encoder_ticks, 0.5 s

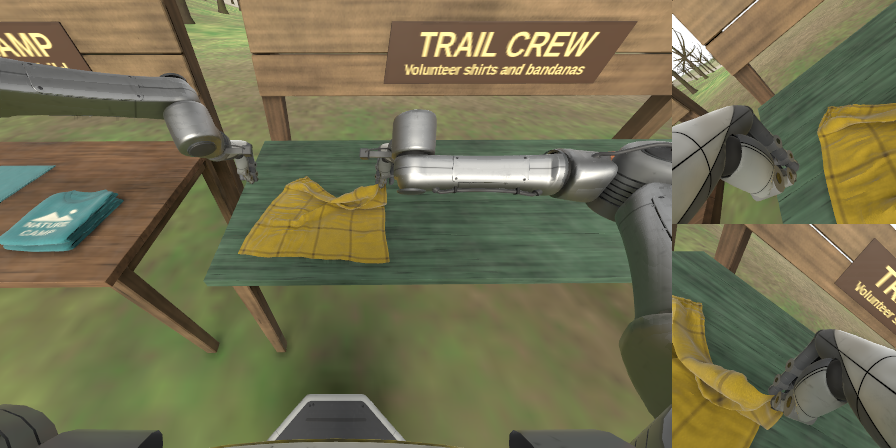R joints 76 55 -74 121 44 -81 88, 673 -130 937, 10 0 -100, 99 -3 10, 0, tips 17 43 134, 26 54 136, 7 52 135, -11 51 132. L joints 102 70 -104 100 -111 45 -116, 687 245 937, 10 -1 -100, -99 3 -10, 0, tips 18 -46 133, 26 -56 136, 6 -54 135, -11 -55 131. Torso joints 622. Base. Head 0 46. Camera 142 0 1320, 69 0 -73, 0 -100 0
2913,2678,1204,3423,2543,1126,3055,0,17,43,134,26,54,136,7,52,135,-11,51,132,3211,2843,866,3185,787,2561,728,0,18,-46,133,26,-56,136,6,-54,135,-11,-55,131,622,0,0,2048,2048,2571

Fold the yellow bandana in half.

2913,2680,1205,3429,2543,1123,3057,0,22,81,114,18,31,124,5,41,129,-11,51,132,3213,2847,867,3191,785,2563,731,0,18,-48,132,25,-54,136,6,-53,135,-11,-55,131,622,0,0,2048,2048,2572
